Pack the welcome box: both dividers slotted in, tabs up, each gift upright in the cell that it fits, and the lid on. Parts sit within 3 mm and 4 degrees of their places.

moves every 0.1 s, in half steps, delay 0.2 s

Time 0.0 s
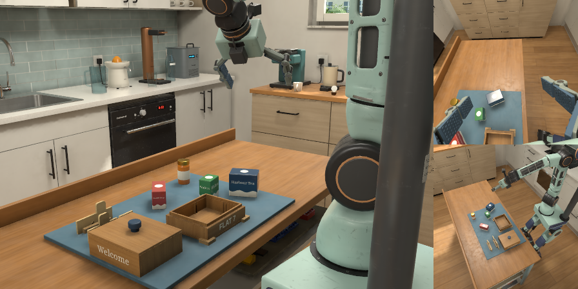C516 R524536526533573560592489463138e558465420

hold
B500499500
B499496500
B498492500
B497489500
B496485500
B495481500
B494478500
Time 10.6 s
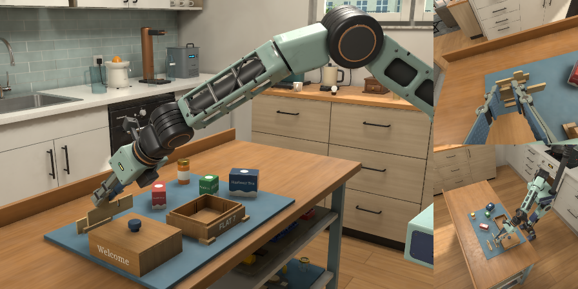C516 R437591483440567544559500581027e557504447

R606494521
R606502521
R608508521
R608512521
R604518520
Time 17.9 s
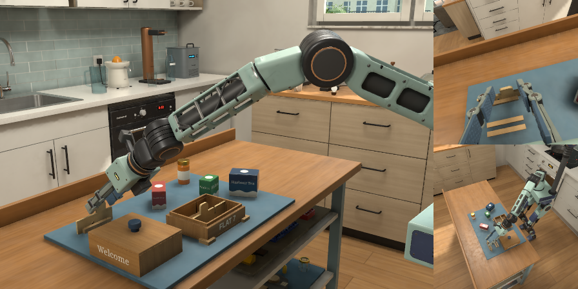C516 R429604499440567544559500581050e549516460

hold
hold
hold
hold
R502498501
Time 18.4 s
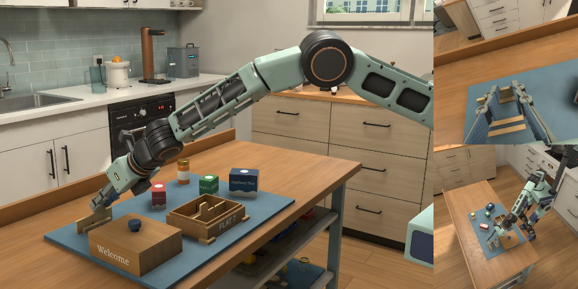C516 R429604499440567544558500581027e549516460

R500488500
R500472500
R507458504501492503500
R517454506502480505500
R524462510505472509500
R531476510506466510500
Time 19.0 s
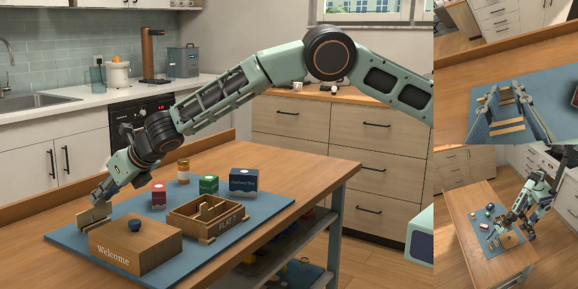C516 R430598499438566543557500582027e551512460

R533486510505464509500
R536484513503466508500e514488462
R536482513503466508500
R539484517501464507500
R541486516501462507500
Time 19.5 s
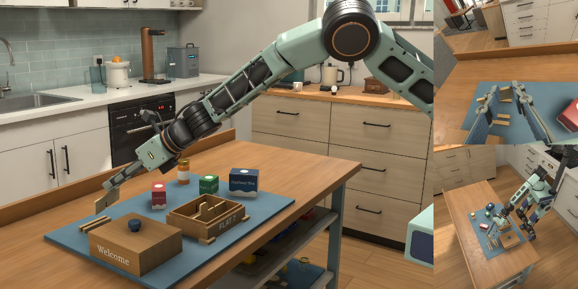C516 R438591502423559523529500596027e557502452

R544486515499462506500
R547488514498462504500
R549488513499462502500
R552488512500462500500
R556490512499460497500
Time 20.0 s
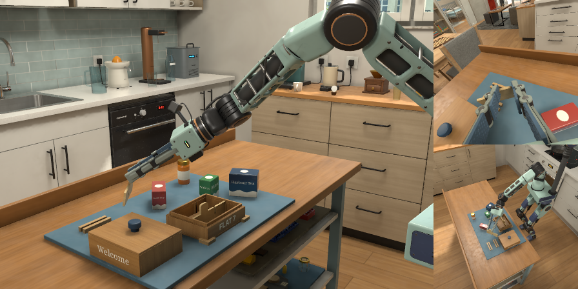C516 R449587506416554498498499600027e560498461

R559492511500460496500
R560492509501462494500
R562492506503462495500e499508535
R564492505504462493500
R564496502504462491500
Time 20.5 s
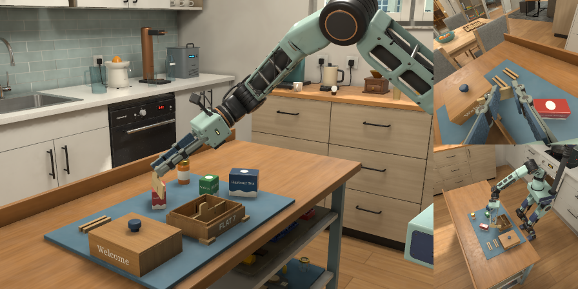C516 R466584509424556467460500591027e562497474

R564496502506462492500
R562498501506464492500
R563502499507464490500
R552520499508470493500
R536536500505478494500
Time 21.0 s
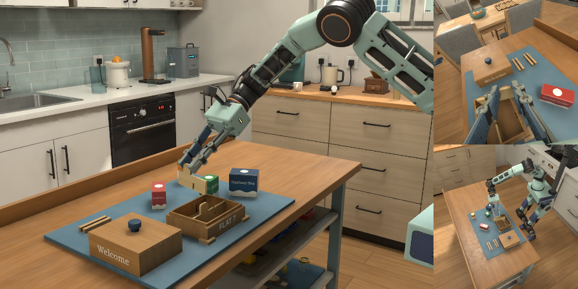C516 R484582510443562446431499572027e563498481

R519540498502486496500
R506534501
R500518500
hold
hold
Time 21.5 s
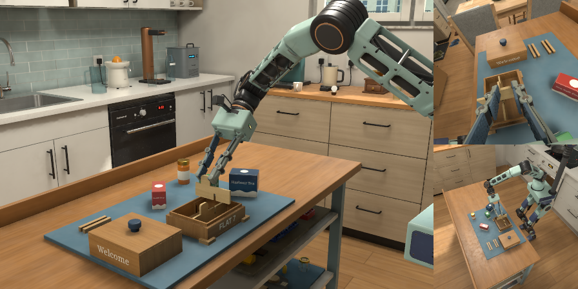C516 R493590510457567439419500558027e561502485

R500500500
hold
hold
R498502504502500501500
R496504507
hold
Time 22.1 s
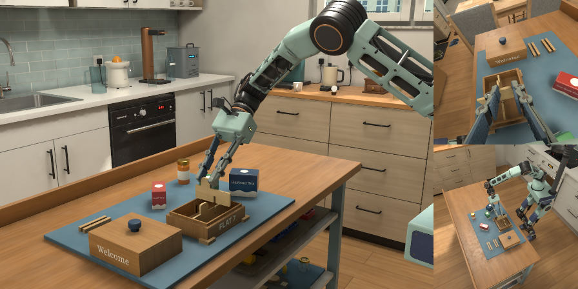C516 R493591509457567440419500559027e561502485

R497502501
R500506500
R500512500
R500516500
R500516500
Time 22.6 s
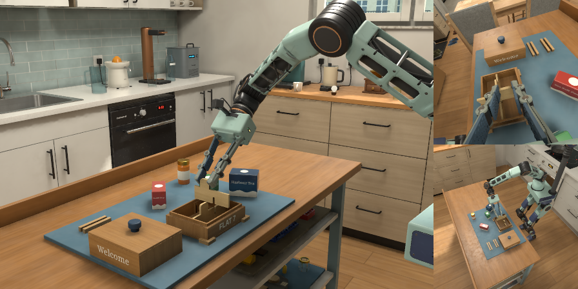C516 R492592510456567440419499559027e560503485

R500518500
R500516500e491510496
R500508500
hold
hold
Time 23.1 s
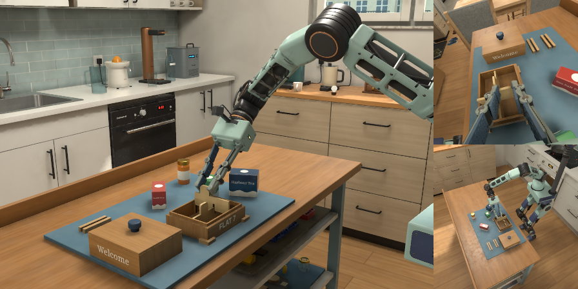C516 R492597510456567440419499559027e559505486

R500512500
R500524500
R500528500
R500524500500500500510
R500516500500500500508
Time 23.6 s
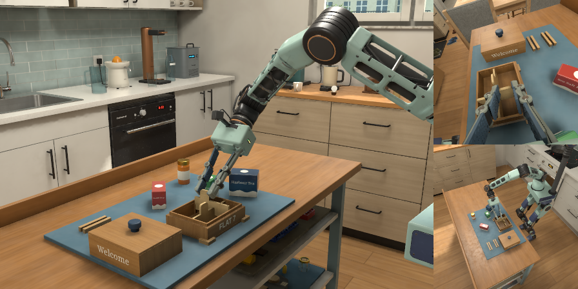C516 R492600510456567440419499559027e558507486

hold
hold
R502496501
R500488500
R500476500500500500540
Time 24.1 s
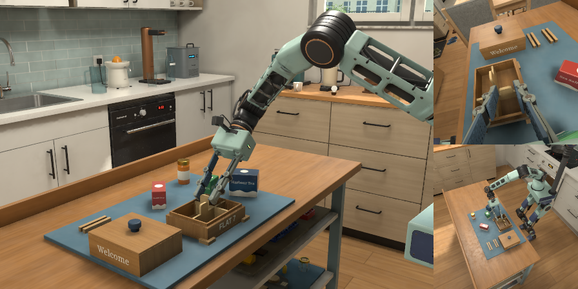C516 R492603510456567440419500558035e557509487

R496458503500502500540
R490448506500506500540
R476462517500518500540
R463486526500530500540
R458500531500534500531
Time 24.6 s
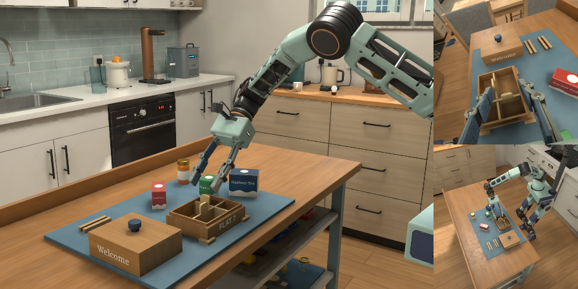C516 R490593512454567442421499562063e559504486

R456502532500534500500
R457502533502534501500e494502484
R457504533502534501500
R458506531500534500500
R457506533500534500500
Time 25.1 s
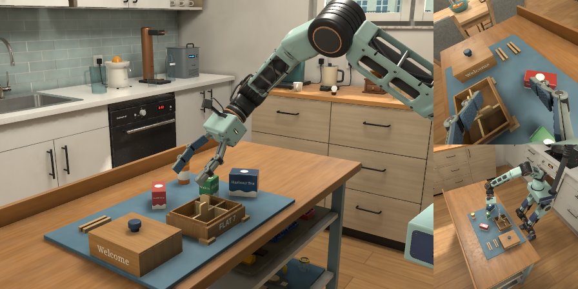C516 R479593520438567459445499583101e559503483

R457506533502534501500
R458508531502534501500
R462508528500532500500
R467508522500528500500
R477506515502520501500
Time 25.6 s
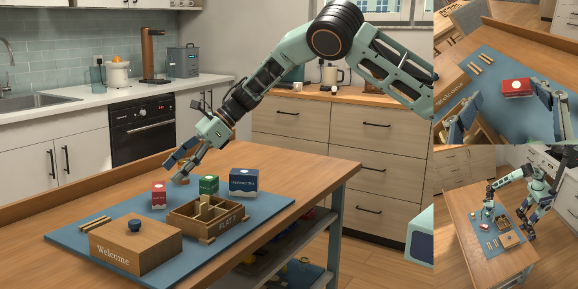C516 R467595529429567481473500596101e558504479

R488504510502512501500
R495502506
hold
hold
hold
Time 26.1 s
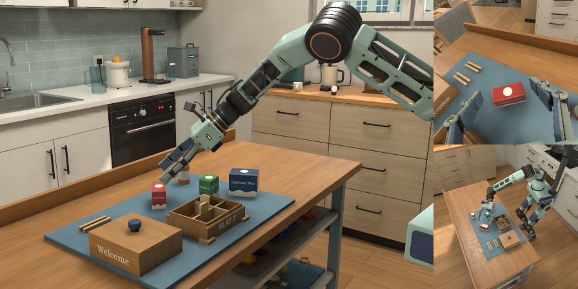C516 R463596533426567490486499599101e556505476

R496508498
R492516498
R489526499
R492532498
R496528500500502500500
R497522501
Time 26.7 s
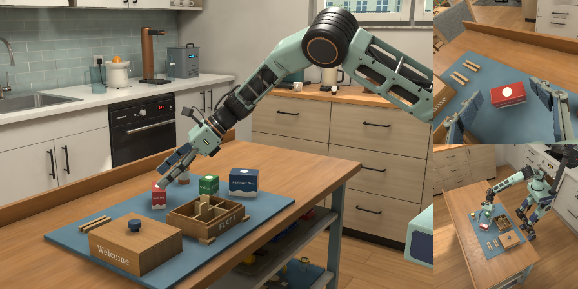C516 R461600532426567490486499599101e555507477

R500512500
Re495506496
hold
R500500500500500500475
hold
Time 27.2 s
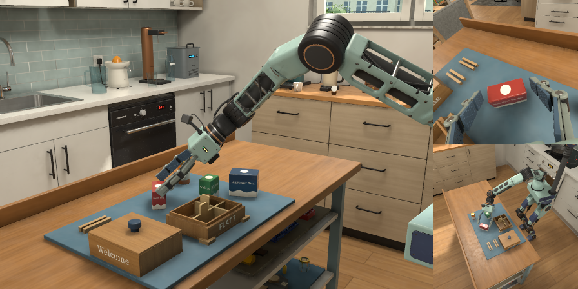C516 R461604532426567491487499599101e553510477

hold
hold
R500498500
R500488500
R502474496500502500497
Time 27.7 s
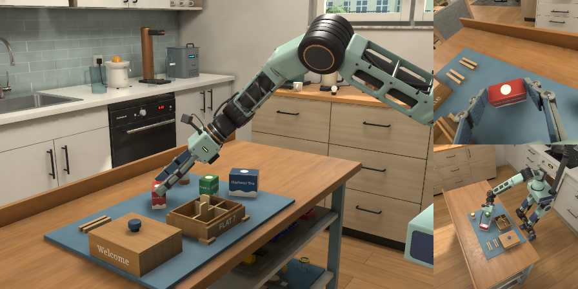C516 R461604532426567491487499599079e553511477

R513456482500508500497
R527442467500516500500
R541440449500524500500
R550448438500530500500
R557458430500534500500e575424414
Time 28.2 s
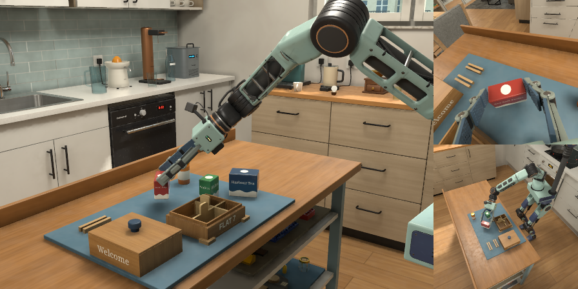C516 R465594527426567497496499600078e558502471

R560466431500536500500e579436421
R558474431500536500500e582446429
R560482431500536500500e576458430
R561490430499536497500e568476420
R559498433499534497500e558496408
